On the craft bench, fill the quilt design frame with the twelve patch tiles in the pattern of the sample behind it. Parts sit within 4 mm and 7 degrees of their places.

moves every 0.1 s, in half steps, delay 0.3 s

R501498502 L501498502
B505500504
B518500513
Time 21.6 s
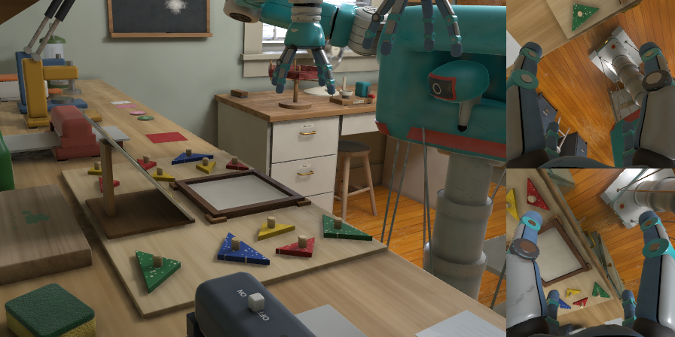C518 R524540510500600499573499432126t500427623i572500623m500572623r428500623e493498575 L558514448500600500426500567126t500573623i573500623m500427623r427500623e622480420

B534501526
R495500489 L497502488 B544501535
R497500490 B546501538
B540501533
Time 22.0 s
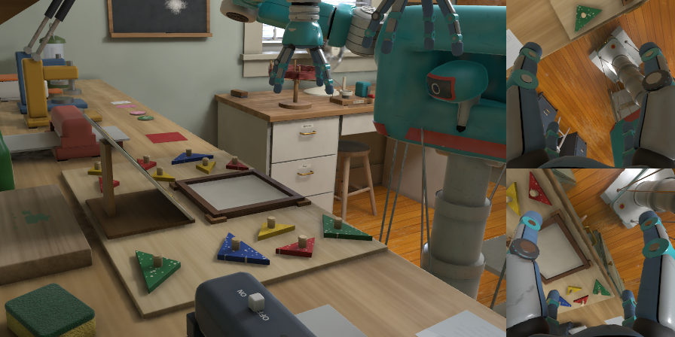C518 R521540505500600499575499434126t500427623i572500623m500572623r428500623e490498571 L557513444499600499425500566126t500573623i573500623m500427623r427500623e621480418

B528503517
R504494509 L504494509
hold
hold
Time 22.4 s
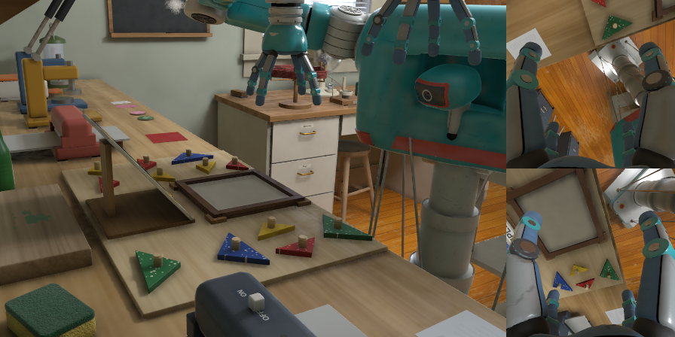C518 R511541479501600500582499442126t500427623i572500623m500572623r428500623e473498541 L554514422500600500418500557126t500573623i573500623m500427623r427500623e621480404

hold
hold
hold
hold
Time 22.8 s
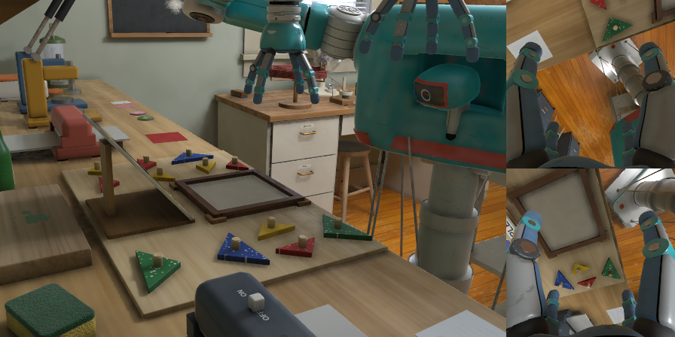C518 R510540480500600499581499442126t500427623i572500623m500572623r428500623e472498539 L553513422499600500418500558126t500573623i573500623m500427623r427500623e619480402

hold
hold
hold
R494504510500490500500t500506500i494500500m500494500r506500500 L514498493e517490494 B500500500
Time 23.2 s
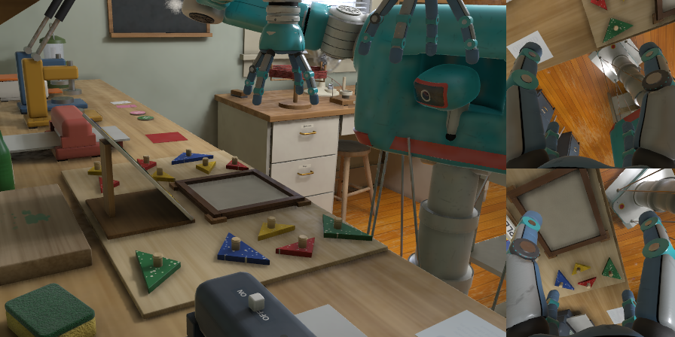C518 R510540479500600499581499442126t500427623i572500623m500572623r428500623e472498539 L553514422500600500418500558126t500573623i573500623m500427623r427500623e619480402

R488510517500478500500t500512500i488500500m500488500r512500500 L532496484e536482487
R484514523500472500500t500511500i489500500m500489500r511500500 L555494471e556488473
R480516523500470500500t500509499i490500499m500490499r510500499 L569496458
R479518521500468500500t500506499i490500499m500490499r510500499 L572498452
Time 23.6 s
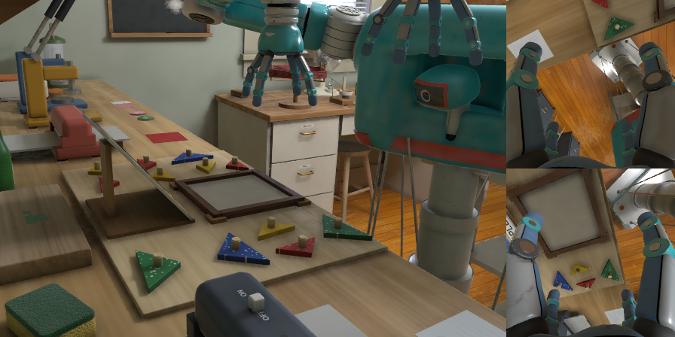C518 R509541481500600500584499446125t500431624i569500624m500569624r431500624e472498541 L555514421500600500418500557126t500573623i573500623m500427623r427500623e620480402

R480518523500466500500t500505500i489500500m500489500r511500500 L569498458
R478516524500466500500t500505500i488500500m500488500r512500500 L556496469
R478516524500468500500t500506500i488500500m500488500r512500500 L544498477
R478518524500468500500t500508500i488500500m500488500r512500500 L530498484
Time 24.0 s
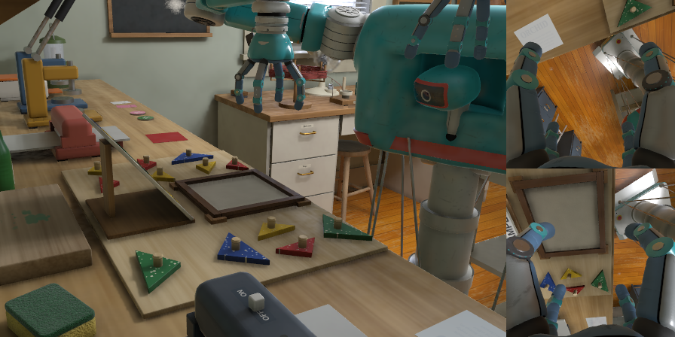C518 R505545485500600500594499466099t500443623i555500623m500555623r445500623e472500548 L568514412499600500418500558126t500573623i573500623m500427623r427500623e634479395

R480518523500468500500t500509500i488500500m500488500r512500500 L520498490
R480518523500468500500t500509500i488500500m500488500r512500500
R480516523500468500500t500508500i488500500m500488500r512500500 L503496501
R478516524500466500500t500512500i488500500m500488500r512500500
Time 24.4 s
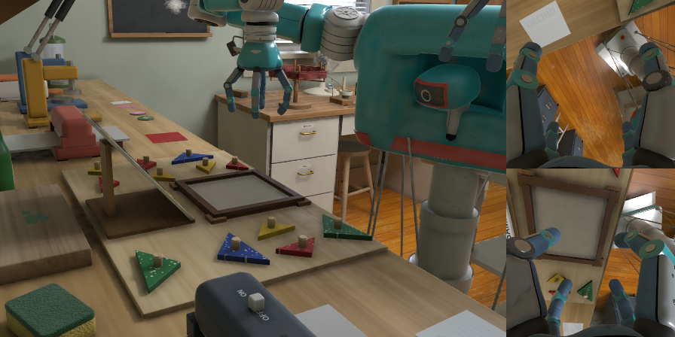C518 R500550490500600500600500490078t500450623i542500623m500542623r458500623e473501556 L576514407499600500418500558126t500573623i573500623m500427623r427500623e644480391

R478518524498466501500t500512500i488500500m500488500r512500500
R478518524498468501500t500512500i489500500m500489500r511500500
R480516523500468500500t500512500i494500500m500494500r506500500
R480516523500468500500t500512500i496500500m500496500r504500500
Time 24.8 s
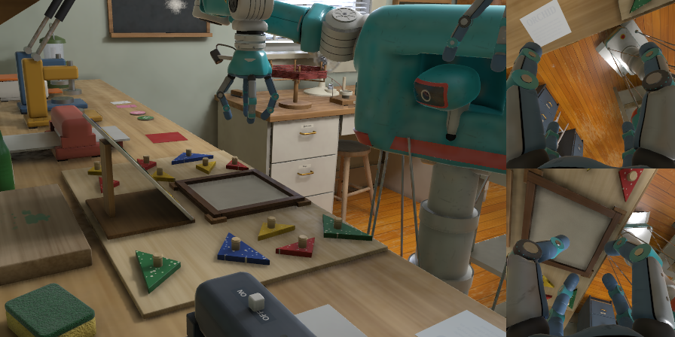C518 R495554495500600500599500515053t500462623i528500623m500528623r472500623e475500563 L577514406500600500418500558126t500573623i573500623m500427623r427500623e645480390

R480518523500468500500t500502499i495500498m500495498r505500498
R478518524500468500500t500505498i489500496m500489496r511500496
R478518524500468500500t500502499i498500499m500498499r502500499
R480518523500466500500t500508498i493500497m500493497r507500497
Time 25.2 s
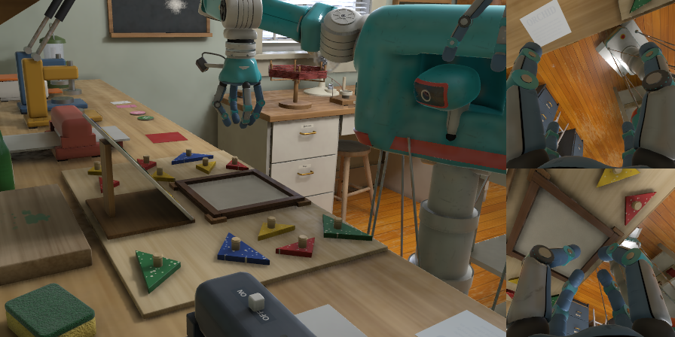C518 R491558499500600500592500538030t500477623i520500623m500520623r480500623e478499570 L577514406500600500418500558126t500573623i573500623m500427623r427500623e645480391

R480516523500466500500t500511496i489500494m500489494r511500494
R478516524500468500500t500500501i505500502m500505502r495500502
R478518524500468500500t500498502i503500502m500503502r497500502
R480518523500468500500t500495504i510500505m500510505r490500505
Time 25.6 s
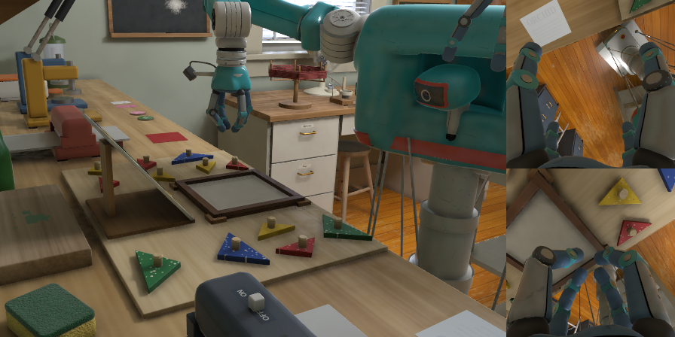C518 R486563504500600500580500560019t500482621i513500621m500513621r487500621e480497575 L577514406500600500418500558126t500573623i573500623m500427623r427500623e645480391

R480516523500468500500i506500502m500506502
R477516522498468501500
R479518521498466501500
R480518523500466500500
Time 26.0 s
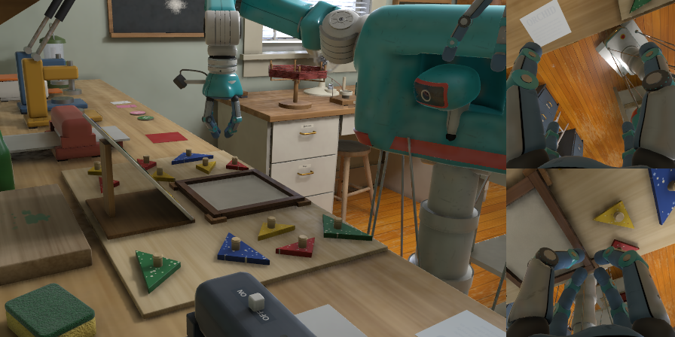C518 R482566509500600500566500575020t500481623i515500622m500515622r485500622e483495579 L577514406500600500418500558126t500573623i573500623m500427623r427500623e645480391

R478518524500468500500t500500499r499500500
R478518524500468500500
R480518523500470500500
R485516516500478500500
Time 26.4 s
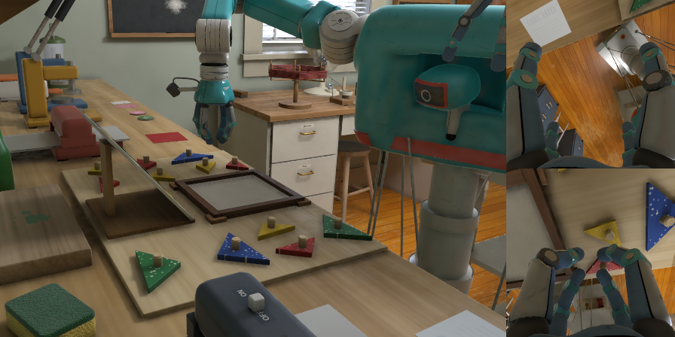C518 R477571514500600500543500590026t500481624i519500623m500519623r481500623e485493581 L577514406500600500418500558126t500573623i573500623m500427623r427500623e645480391

R493514508498488501500
R497512504500492500500
R499508503500494500500
R501502502
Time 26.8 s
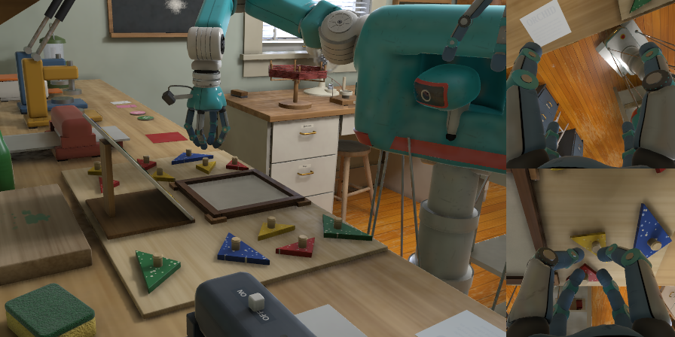C518 R473575518500600500525500597026t500481623i519500623m500519623r481500623e486492583 L577514406500600500418500558126t500573623i573500623m500427623r427500623e645480391

hold
hold
hold
hold
hold
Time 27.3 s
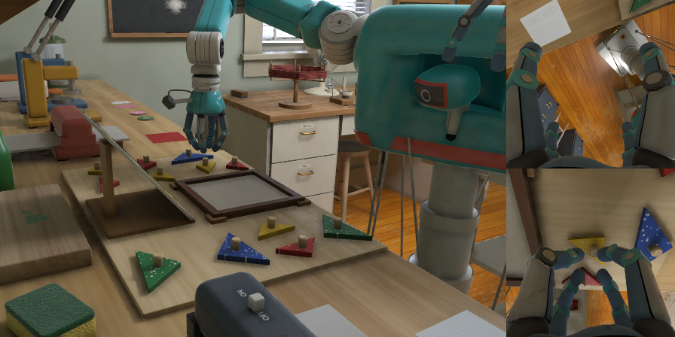C518 R472577518500600500522500598026t500481623i519500623m500519623r481500623e486492582 L577514406500600500418500558126t500573623i573500623m500427623r427500623e645480391

L503496501
hold
L501496502
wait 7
R499506503500504500500
R496516506500510500500
R496528506500512500500
R497536504500510500500t500503500i496500500m500496500r505500500
R499532503500506500500t500504500
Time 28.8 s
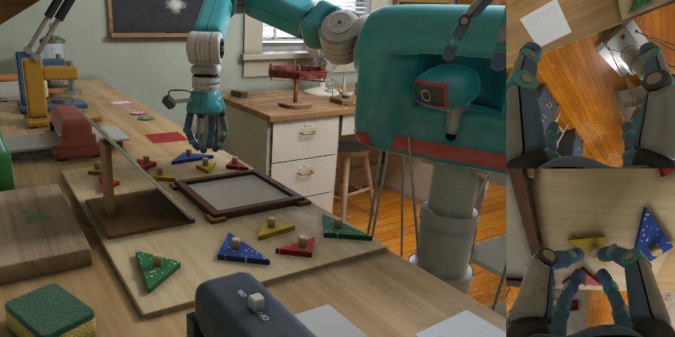C518 R472578518500600500523500597026t500481623i519500623m500519623r481500623e486493582 L577513406500600500418500558126t500573623i573500623m500427623r427500623e645480391

R500520500t500504500i495500500m500495500r506500500
R501508502t500504500i495500500m500495500r506500499
Rt500504500i495500500m500495500
Rt500501500i499500499m500499499r502500499
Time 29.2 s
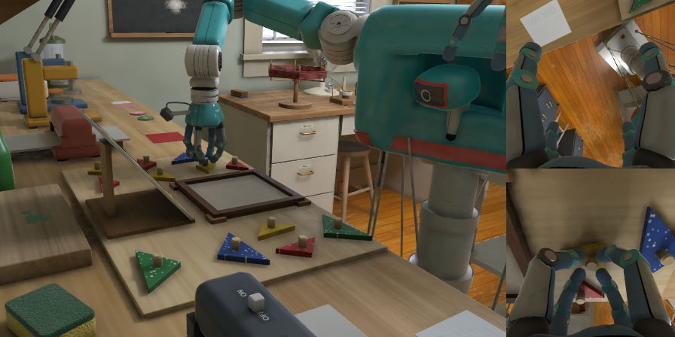C518 R472585519500600500530500595021t500483623i517500623m500517623r483500624e484496581 L577513406500600500418500558126t500573623i573500623m500427623r427500623e645480391

R500494500t500504498i494500497m500493497r507500497
R500482500t500507496i488500493m500487493r513500493
R502468499500502500500t500511493i482500489m500482489r519500488
R507448492500506500500t500510494r518500489
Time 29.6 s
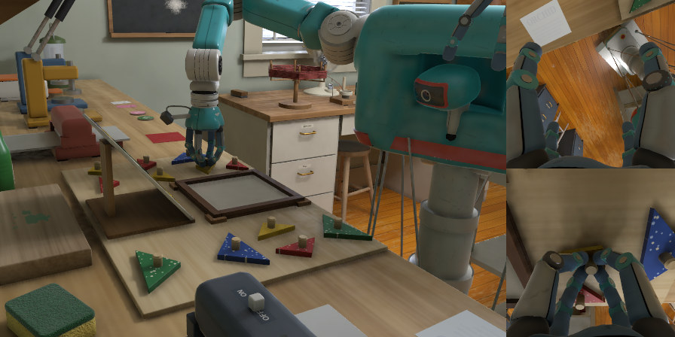C518 R472586519500600500530500595013t500487623i513500623m500513623r488500623e484496581 L577513406500600500418500558126t500573623i573500623m500427623r427500623e645480391

R516436481500510500500m500484490
R530452461500522500500m500485491r517500490
R544478443500532500500
R549492435500536500500
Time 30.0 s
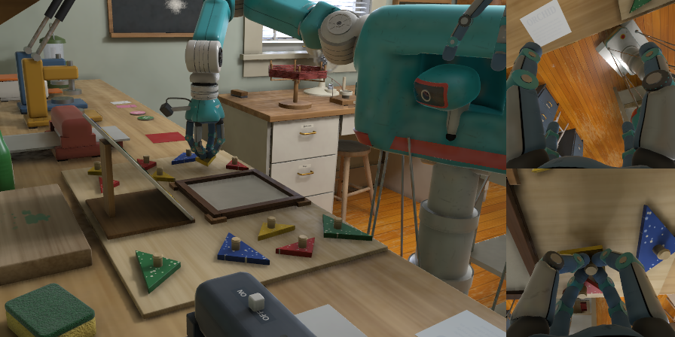C518 R472580518500600500532500595008t500489621i511500622m500510621r490500622e485494582 L577513406500600500418500558126t500573623i573500623m500427623r427500623e645480391

R549494435501536502500
R550494434500538500500
R551496436500538500500
R550498434500538500500
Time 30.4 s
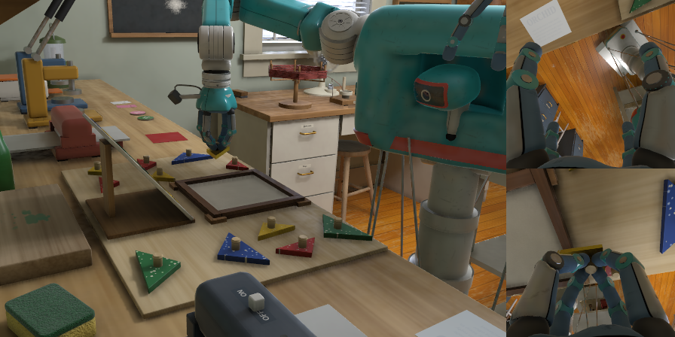C518 R480574507500600500551500586008t500489621i511500622m500510621r490500622e481499577 L577513406500600500418500558126t500573623i573500623m500427623r427500623e645480391

R550498434500538500500
R549498435500538500500e482540416
R549500436500536500500e488530410
R549502436500536500500e493530412
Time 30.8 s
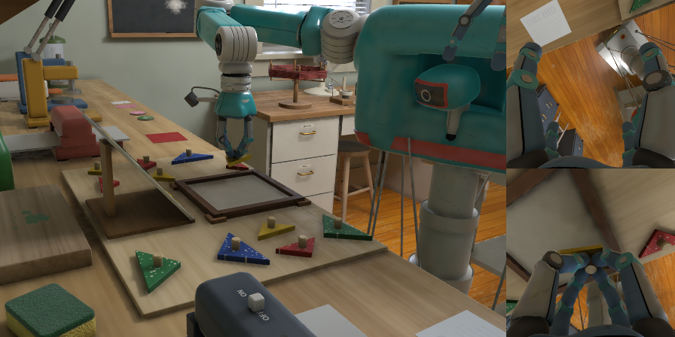C518 R491573493500600500572500569008t500489621i511500622m500510621r490500622e473510562 L577513406500600500418500558126t500573623i573500623m500427623r427500623e645480391

R547506440500536500500
R537514451498528501500
R527528469500520500500
R515526484
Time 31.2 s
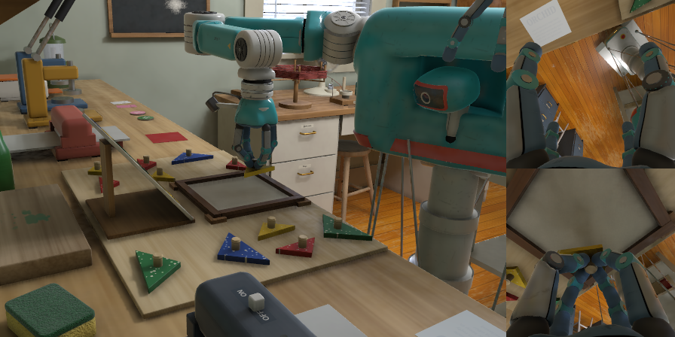C518 R501574478500600500588499547008t500489621i511500622m500510621r490500622e470518544 L577514406500600500418500558126t500573623i573500623m500427623r427500623e645481391

R505522496
R501512502498500501500
Ri483499490m500486492r517499490
hold
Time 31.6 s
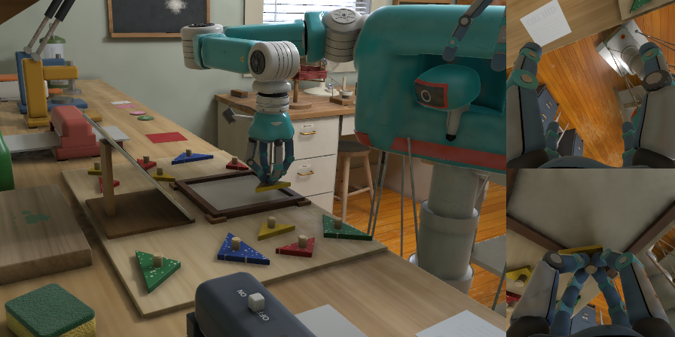C518 R507579470500600500594499533008t500489621i511500622m500510621r490500622e471524533 L577513406500600500418500558126t500573623i573500623m500427623r427500623e645480391

hold
hold
hold
R501496502
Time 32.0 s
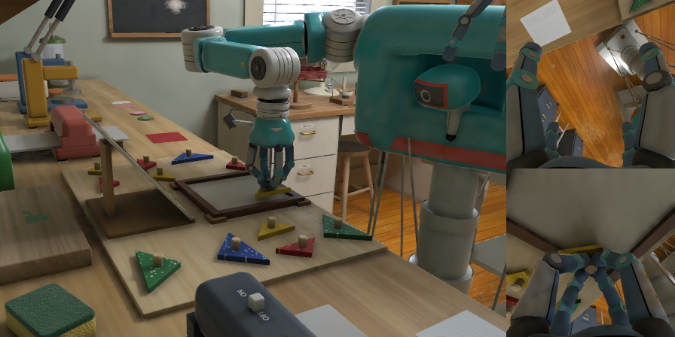C518 R507581470500600500594500533008t500489621i511500622m500510621r490500622e471525533 L577513406500600500418500558126t500573623i573500623m500427623r427500623e645480391

R501494502
hold
Ri483499490r517499489
hold
R501498502
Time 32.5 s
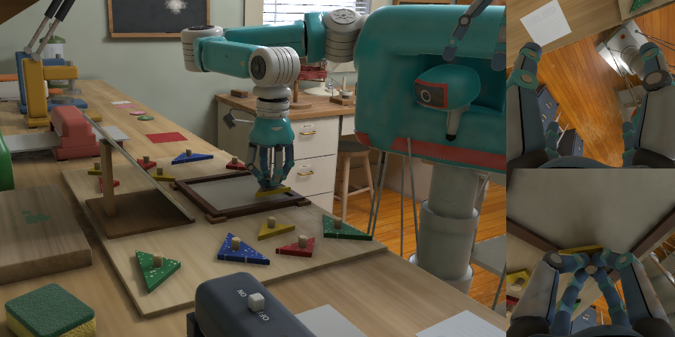C518 R507580470500600500594500533008t500489621i511500622m500510621r490500622e471525533 L577513406500600500418500558126t500573623i573500623m500427623r427500623e645480391

R500502504500498500500i483499490m501486492r517499489
R500506504501496502500i483499490m501486492r517499489
R500508504i483499490m501486492r517499489
R501508502i483499490r517499490
R501510502i483499489m501486492r517499489
R501508502i483499489m501486492r517499489
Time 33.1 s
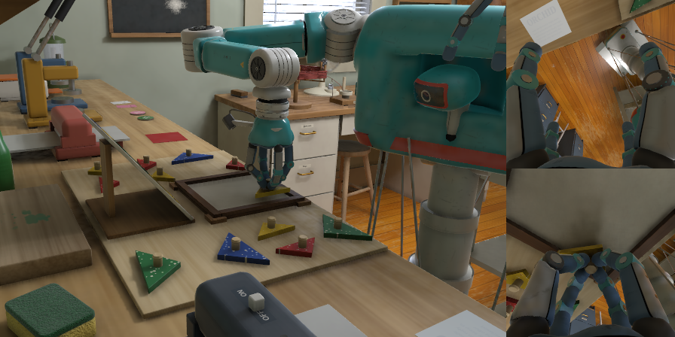C518 R507581471500600500594500534008t500489621i511500622m500510621r491500622e471525533 L577513406500600500418500558126t500573623i573500623m500427623r427500623e645480391

R501506502i483498489m501486492r517498489
R502506499i483498490m501486492r517498489
R502506499t500509495i483498490m501486493r517498489
Ri483498490m501487493r517498489
